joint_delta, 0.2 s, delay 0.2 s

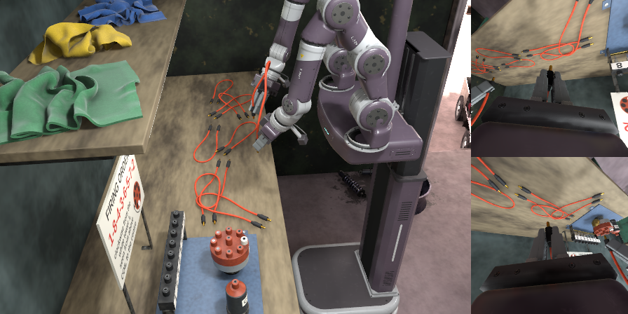R joints 1 1 26 137 -59 -24 24, 376 -118 1086, 46 34 -82, -61 79 -1, 14. L joints 1 10 12 145 -55 -26 18, 377 113 1087, 46 -35 -82, 62 79 1, 14. Torso joints 812. Base. Camera 453 1206 1831, 0 -81 -58, -100 4 -6

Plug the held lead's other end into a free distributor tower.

R492498501499507504500486 L511503502500493491497487 B499545500
